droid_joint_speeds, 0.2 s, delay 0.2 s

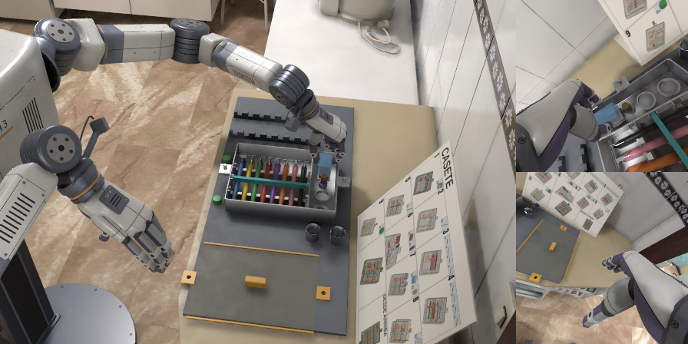R joints 95 48 -68 131 -108 101 -103, 450 -150 268, 0 0 -100, 100 0 0, 96, tips 15 -12 123, 21 106 124, 4 106 125, -13 107 122, -28 104 102. L joints 59 54 -57 85 49 -66 40, 660 380 65, -1 0 -100, -98 -20 1, 15, tips 15 -25 124, 15 -67 125, 6 -44 63, -10 -42 56, -22 -41 51. Torso joints 686. Base. Camera 840 -688 1078, -22 67 -71, 94 33 2

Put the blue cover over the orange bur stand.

[0.00, 0.00, 0.00, 0.00, 0.00, 0.00, 0.00, 0.00, 0.000, 0.000, 0.000, 0.000, 0.000, 0.000, 0.000, 0.000, 0.000, 0.000, 0.000, 0.000, 0.000, 0.000, 0.000, -0.02, -0.01, 0.00, -0.01, -0.01, 0.03, 0.00, 1.00, 0.000, 0.000, 0.000, 0.000, 0.000, 0.000, 0.000, 0.000, 0.000, 0.000, 0.000, 0.000, 0.000, 0.000, 0.000, 0.000, 0.000, 0.000, 0.00]
